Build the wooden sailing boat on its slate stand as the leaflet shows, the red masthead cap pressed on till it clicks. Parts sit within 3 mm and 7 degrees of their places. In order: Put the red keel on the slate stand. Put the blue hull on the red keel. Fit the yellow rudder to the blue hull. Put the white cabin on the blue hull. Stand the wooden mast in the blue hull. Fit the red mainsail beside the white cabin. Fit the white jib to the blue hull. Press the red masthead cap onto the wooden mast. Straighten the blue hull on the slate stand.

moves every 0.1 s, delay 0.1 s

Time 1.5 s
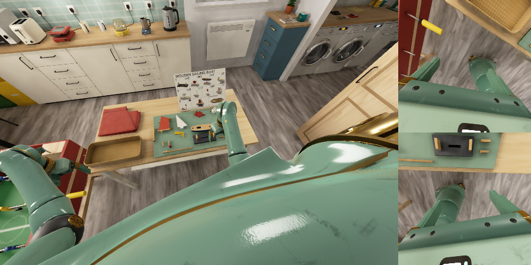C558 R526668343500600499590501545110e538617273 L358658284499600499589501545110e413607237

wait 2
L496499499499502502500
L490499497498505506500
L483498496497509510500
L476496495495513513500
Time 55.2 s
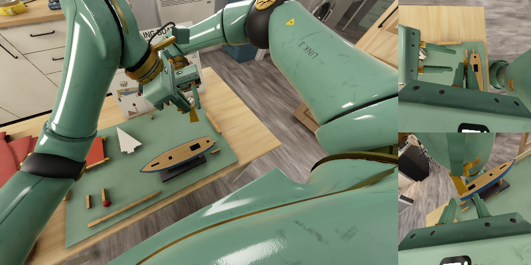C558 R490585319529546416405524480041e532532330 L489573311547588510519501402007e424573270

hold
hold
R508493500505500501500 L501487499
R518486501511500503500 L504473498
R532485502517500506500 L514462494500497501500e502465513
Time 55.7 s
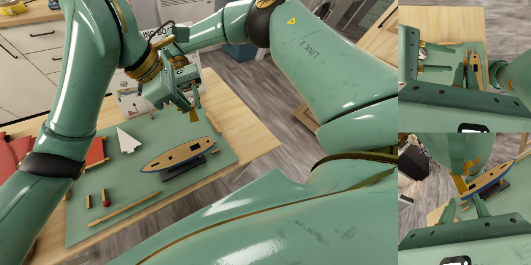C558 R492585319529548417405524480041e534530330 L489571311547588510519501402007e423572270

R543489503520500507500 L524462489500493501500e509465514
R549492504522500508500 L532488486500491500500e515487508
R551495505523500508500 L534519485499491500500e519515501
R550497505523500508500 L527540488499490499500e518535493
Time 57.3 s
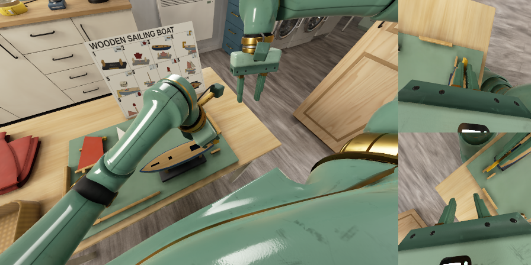C558 R534579325510595469401508493041e597519317 L508597303542588522545501411007e435592261

L497505500
L499504500500500499500
L500503499
L500503499
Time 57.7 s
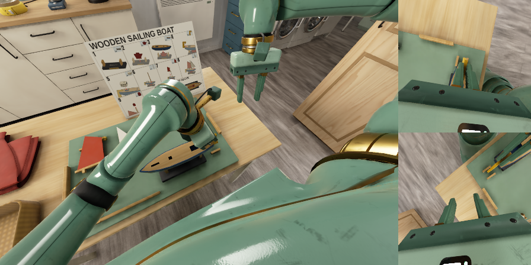C558 R534579325510595469401508493041e597519317 L507599303543587523545501411007e435593259

L500505499
L500506500
L500506500
L500505500
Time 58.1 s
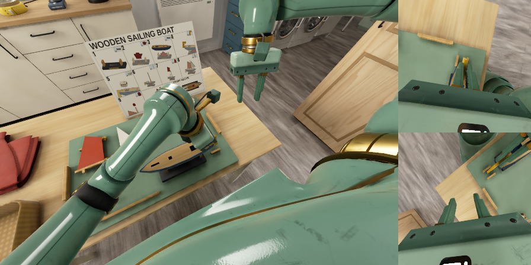C558 R534579325510595469401508493041e597519317 L507601303543587523545501411007e435595258

hold
hold
L500500499
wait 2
L500500500500500500510
L500500500500500500509
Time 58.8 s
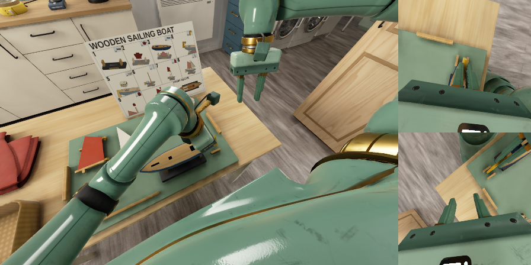C558 R534579325510595469401508493041e597519317 L507602303543587523545501411007e435596257

hold
hold
R499499500500501499519 L499499499
R491497506502509496500 L498493498
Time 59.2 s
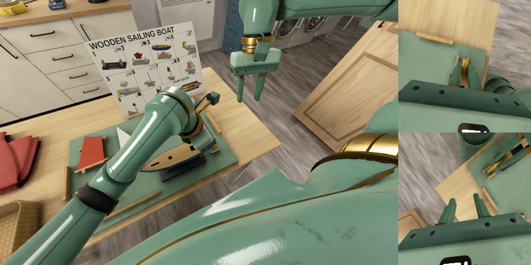C558 R534579325510595469401508493041e597519317 L507602303543587523545501411016e435596257

R482497513504520492500 L494486497500499500500e495493506
R471505522507531488500 L481478493498495501500e482485510
R463513528509538486500 L468474489496491502500e466476513
R459519530510542486500 L454476485494487503500e452470509
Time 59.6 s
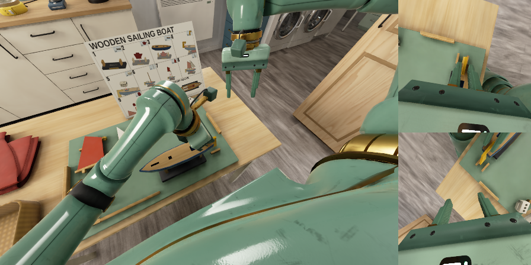C558 R527579330513595472404519520060e588516321 L503597302542588523548500412016e431593259

R460522530511543486500 L446481482493484503500e444468501
R461524530512543487500 L442483481493482503500e441468492
R461525529512543488500 L441485481493482503500e443468485
R461527529513543488500 L441486481494482503500e445468478
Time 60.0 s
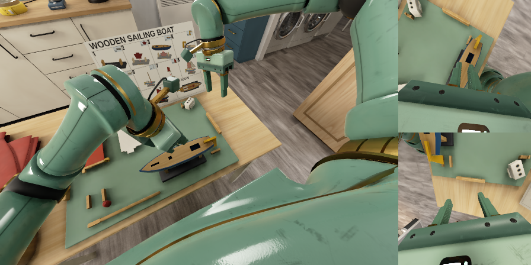C558 R510588343517596477440528575060e566519329 L482588295533591525567496426016e409580260

R463528529513543489500 L441488480494482503500e448470472
R464529528514543490500 L440488480494482503500e451471465
R465530527514542490500 L440488481495482503500e456473460
R472528522513536492500 L440488481496481503500e460475454
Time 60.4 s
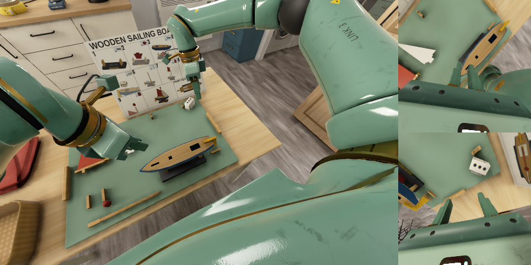C558 R493600355521596483502517598060e544527332 L457583287523594525584494446016e387568248

R480524515510527495500 L440489480496481503500e466477450
R490516509507517497500 L440488480496481503500e470478446
R496509504504509499500 L440489480497481503500e477481445
R500504502502504500500 L440490481498481503500
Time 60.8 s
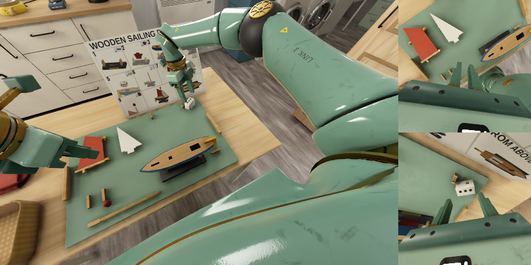C558 R484610361524596487543502590060e529536330 L431578278513596525596495472016e372558226

R500501501 L439490481498481503500
L439490480498481503500
L441490481499482503500
L449491484500484502500e501489461
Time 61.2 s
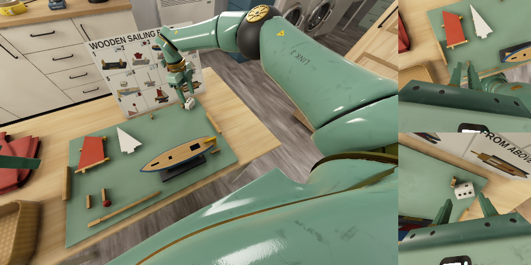C558 R484612362523596487547500588060e529537330 L406574270502597525600498499016e367551203

L461493487500487502500
L476496492500492502500
L487498496500496501500
L495499498
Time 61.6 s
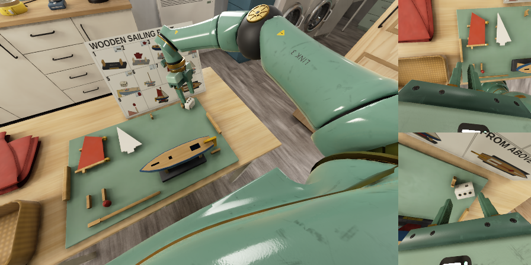C558 R484612362523596488546500589060e529537330 L389571265495597525598500518016e368547189

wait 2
L500500499
hold
R501500500
R501505500501500500500
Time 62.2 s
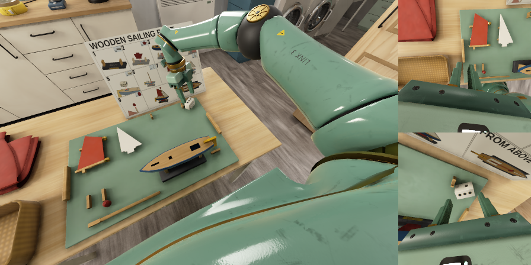C558 R484612362523596488546500589060e529537330 L387571264495597525598500519016e368546188

R500511501
R500515501
R500515500500499500500
R500511500
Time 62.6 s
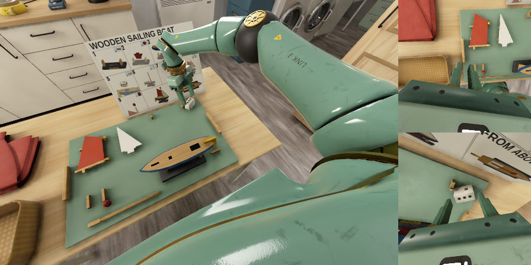C558 R484616362523597488546500589060e528540330 L387571264495597525598500519016e368546188

R500507500
hold
hold
R501500500500500500460
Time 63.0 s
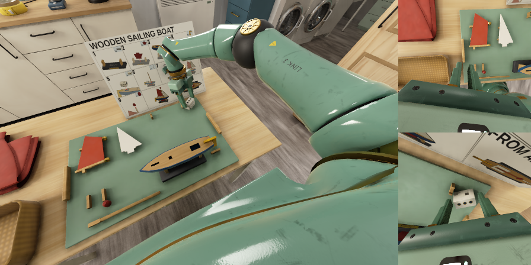C558 R484619363523597488546500589060e527542329 L387571264495597525598500519016e368546188

R501500499500500500460
R500499499500500500460
R500499500500500500490
R500499500500500500490
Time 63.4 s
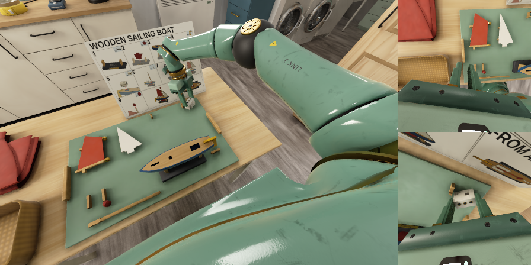C558 R484619363523597488546500589047e527542330 L387571264495597525598500519016e368546188

R501495499500500500490
R500489499
R500482500
R500480499
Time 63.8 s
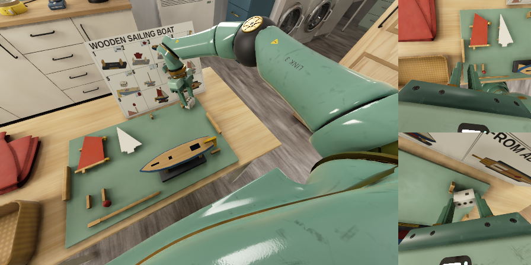C558 R484617363523597488546500589047e528541330 L387571264495597525598500519016e368546188

R501486499
hold
hold
hold
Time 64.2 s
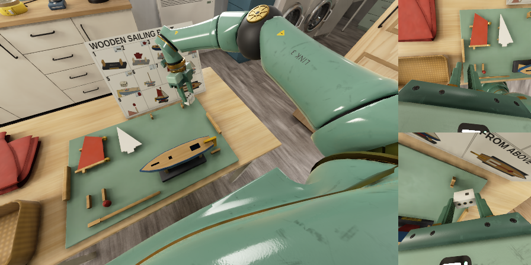C558 R484612362523597488546500589047e529537330 L387571264495597525598500519016e368546188

R500488495497496500500 L513496504500501495534
R501477489493490500500 L527493510499503489500
R503474482487481500500 L542497517498504484500
R504479476480473501500 L554504521497505480500
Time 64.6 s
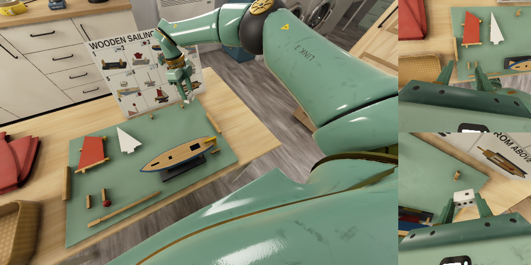C558 R484606360525596484536506593047e529535330 L394569267506597524598490516050e367547192

R504482473476469503500 L559509523497506477500e503522540
R504484471475470504500 L559510523498506476500e507528539
R504487470475470506500 L558511523498506476500
R504488469474471508500 L558512523498505477500
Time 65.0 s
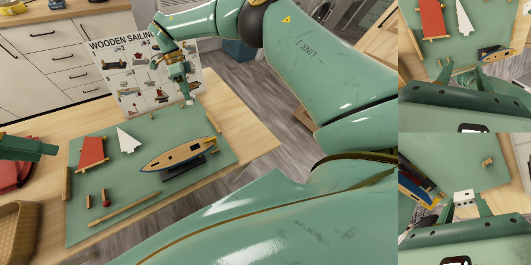C558 R486599348532588465493539592047e528531329 L419573277539590518591459509050e368555209

R504489469473472510500 L558512522498505477500
R504490469473473511500 L558512522498506476500e524542532
R504491469473475513500 L556512522498506476500e530545530
R504492469472476514500 L554513522498505477500e533543526
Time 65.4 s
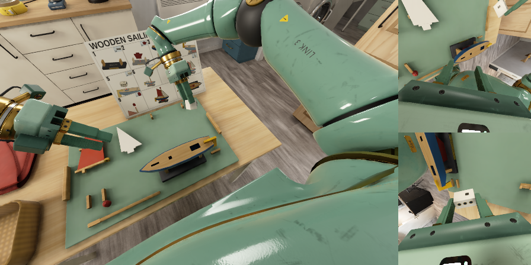C558 R488594335538576447453565560047e526530328 L443578287568573510573431504050e375570224

R504493469471477516500 L547511519498504481500e531536520
R503493469471478517500 L536508514499503485500e527528514
R503493469472481519500 L522505508500501490500
R504495469472482520500 L512503504500500494500
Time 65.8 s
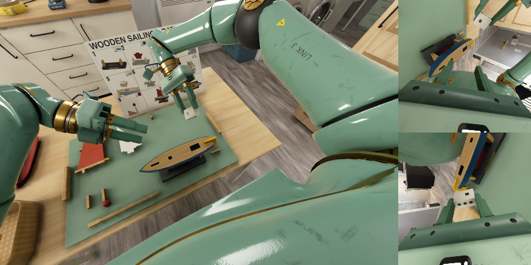C558 R489591322542560432424565510047e526531328 L461583294585553503553415503050e388585233

R504496470471484521500
R503497470470485522500
R503498470471488523500
R503501470473490523500
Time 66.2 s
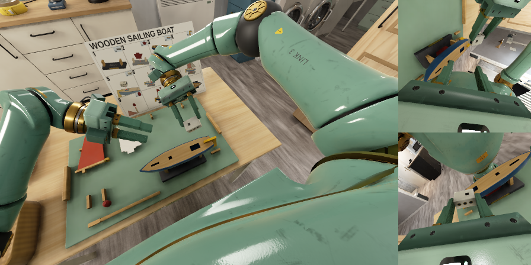C558 R491590309544540420411533468047e528536329 L463583295586550503550414503050e391587234

R503506471478493519500 L501499500
R503510475485496513500
R502510484492498506500
R501507493
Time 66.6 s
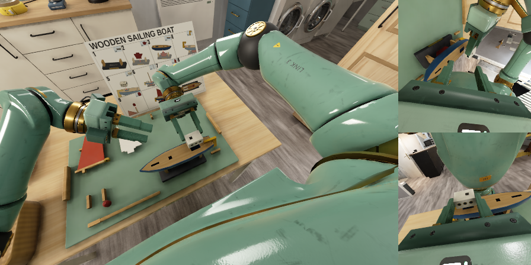C558 R492593298544527414411500455047e531544331 L463583295586550503550414503050e391587234

R500504498
hold
hold
hold
R502502500501501500500
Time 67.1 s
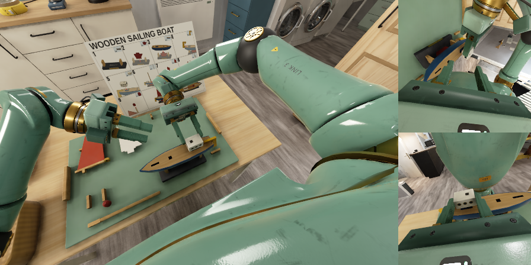C558 R492595297544526414411500455047e531546330 L463583295586550503550414503050e391587234

R503504500
R502505499
R501504499
R500503500
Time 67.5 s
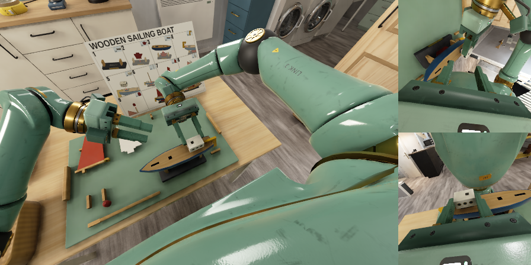C558 R493596297543527414410500456047e532547331 L463583295586550503550414503050e391587234

R500503500
R500505499
R500505499
R500504500
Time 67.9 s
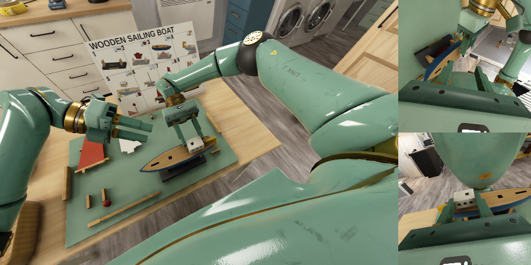C558 R493598297543527414410500456047e531548330 L463583295586550503550414503050e391587234

hold
hold
R501500499500500500510
R501500499500500500509
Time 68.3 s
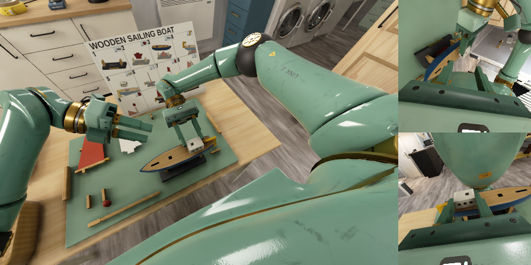C558 R493599298543526414410500456047e531549330 L463583295586550503550414503050e391587234

hold
hold
R499499501 L499499498500500501500
R497497506 L490494494500500504500
R495492510 L479488488500500509500
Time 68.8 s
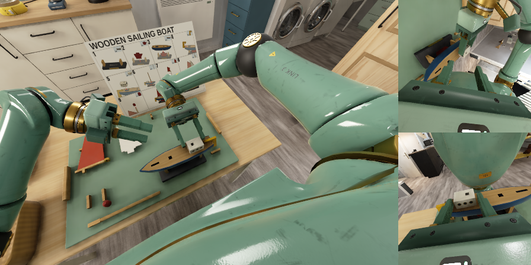C558 R493599297543526414410500456056e531549330 L463583295586550503550414503050e390587234

R490479509 L464488479500500514500
R485467503501500502470 L452492472500501517500e468467476
R476465489502500511500 L446495468499501518500e470466469
R469471476503499520500 L446498468499500519500e474466466
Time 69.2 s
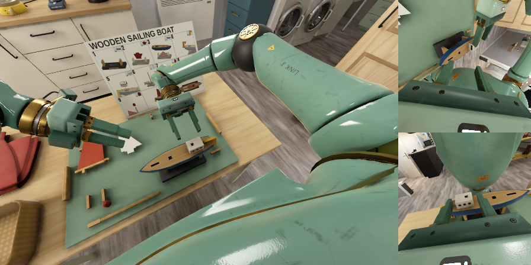C558 R488591301542527414410499456053e528543329 L449579287575566503566425503050e379576227

R468481471505497528500 L445500469499500519500e478467463
R469490470506496533500 L444501469499501519500e483469462
R469496471507495536500 L443501469499501519500e487471461
R470500472509493536500 L445501469499501519500e491474462
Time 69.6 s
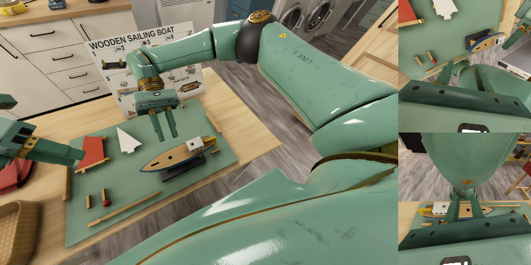C558 R475582290532547418419469450026e529540330 L425579274555584503583445504050e370562211

R470502472511491535500 L453502473499500516500
R469504472512489534500 L464501479499500513500
R470507472514487532500 L477501487499501509500
R470509472515486531500 L488501493499501505500
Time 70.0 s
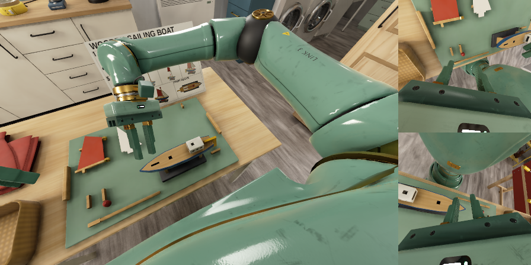C558 R463583278513570430450443434026e527539330 L405579263535594502594465504050e368553197

R471511473516485530500 L495501497
R471513474518484528500
R472516475520482526500
R473519475521481525500
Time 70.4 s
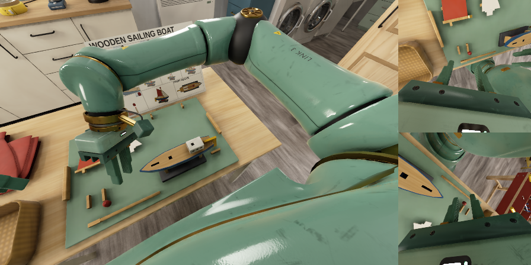C558 R450588266493586449492449415026e519537326 L402579261531595501595469504050e367552195

R475522477523481523500
R476525478524481521500
R477534479521483517500
R479543480517487512500
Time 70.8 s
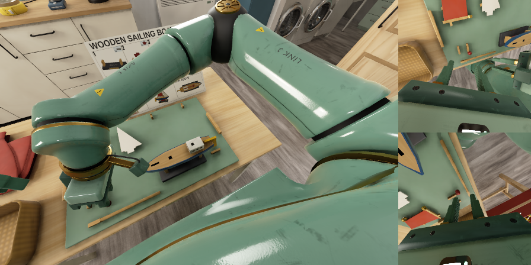C558 R439597256474593474530482406026e507533318 L402579261530595501595470504050e367552195

R486543486510493507500 L500499500
R493536491
R498524496
R500514499
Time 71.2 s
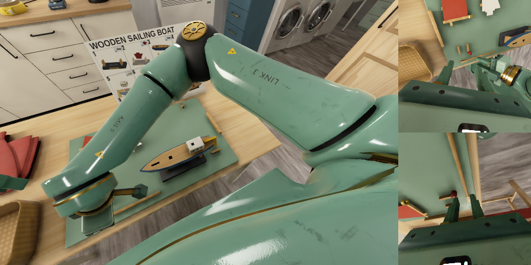C558 R433614250466593485543501410026e497539310 L402579261530595501595470504050e368552195

hold
R500501500
hold
hold
R501505498500499501500
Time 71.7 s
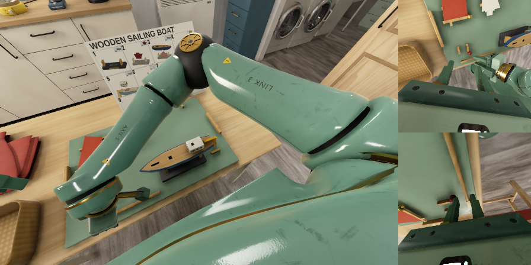C558 R433617250466593485543501410026e496541310 L402579261530595501595470504050e367552195

R502511497501498501500
R502513497
R501512499
R501510500
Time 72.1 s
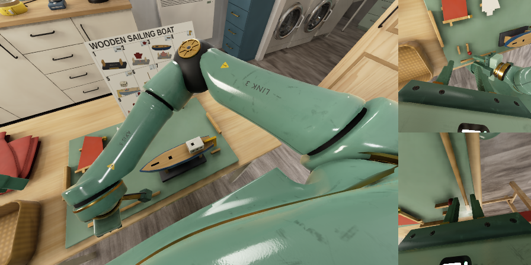C558 R433621249465592485544502410026e496544309 L402579261530595501595470504050e367552195

R501507500
hold
hold
R500501500500500500474
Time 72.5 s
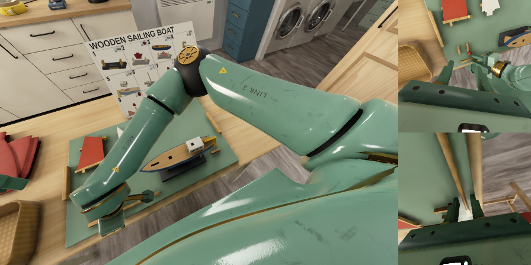C558 R433624249465592485544502410026e496546309 L402579261530595501595470504050e367552195

hold
hold
hold
R500500500
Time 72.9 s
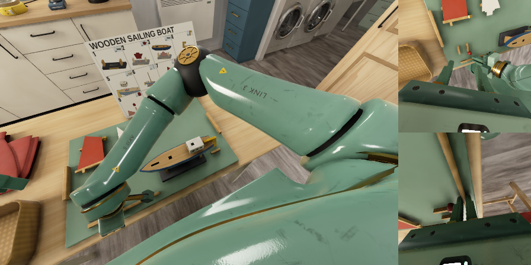C558 R433624249465592484544502410007e496546309 L402579261530595501595470504050e367552195

R500496500
R500490500
R500483500
R501480500
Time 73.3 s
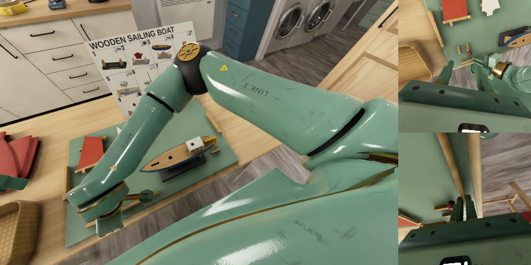C558 R433621249465592485544502410007e496544309 L402579261531595501595469504050e368552195

R501486500
R500495499
hold
hold
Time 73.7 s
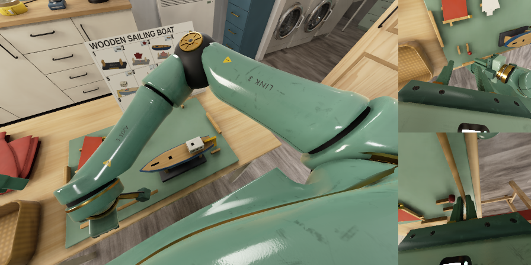C558 R433617249465592485544502410007e496541310 L402579261531595501595469504050e368552195

R502486501496503498500
R505472503492507495500
R510466506485513489500
R514466508479518483500
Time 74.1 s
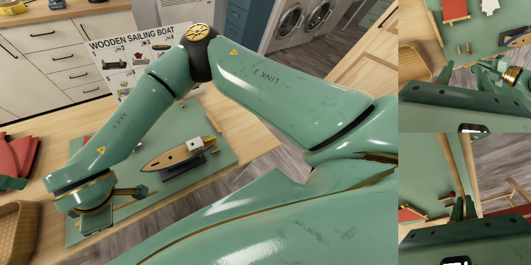C558 R434609250469593480538492408007e498539312 L402579261531595501595469504050e368552195

R517468512476521479500
R520470514477521477500
R523473516479520475500
R524476518480520472500
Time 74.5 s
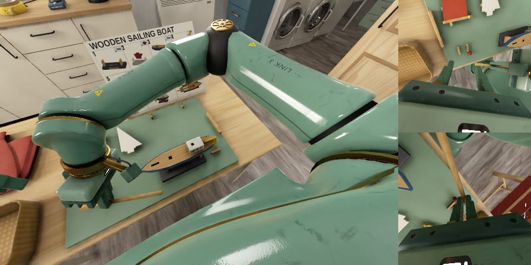C558 R442596255487589456500456410007e508540319 L402579261531595501595469504050e368552195

R525478520482519470500
R526479521484518469500
R526481522486516468500
R527482523487515466500
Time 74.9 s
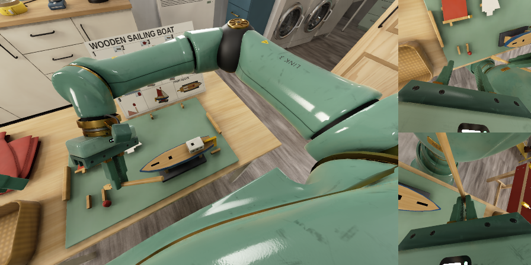C558 R453587264509576436455446429007e516541324 L402579261531595501595469504050e368552195

R527484525489513465500
R528486526491512464500
R529489526493510462500
R528492527494508463500
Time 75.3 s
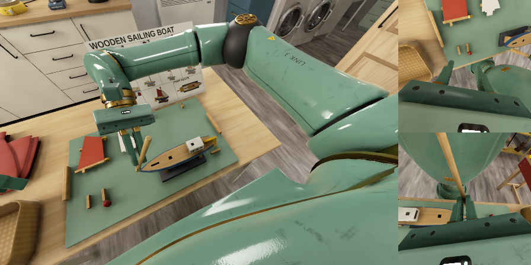C558 R464580275529556422420469448007e520540326 L402579261530595501595469504050e368552195

R526499526496505471500
R523505523498502481500
R515508514499500490500
R507508506
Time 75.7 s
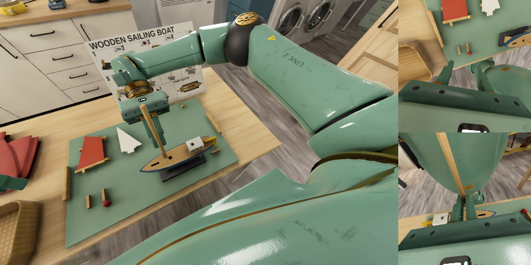C558 R473580285540539417411497455007e522540327 L402579261530595501595470504050e368552195

R502506501
hold
hold
hold
R500503500
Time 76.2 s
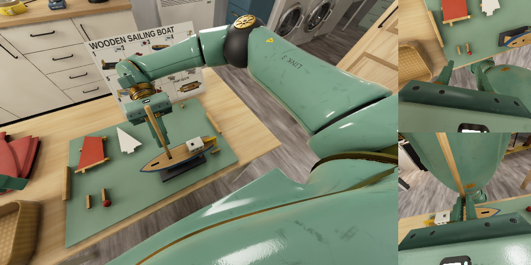C558 R475582286542538417411500455007e521541327 L402579261530595501595470504050e367552195

R500506499500501499500
R500506499
R500505500
R500504500
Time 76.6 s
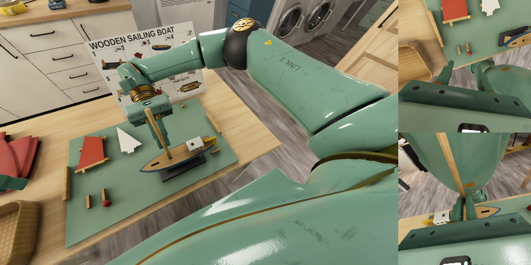C558 R475584286542537417411501455007e521542327 L402579261530595501595469504050e367552195

R500504499
R500505499
R501507500
R501511500
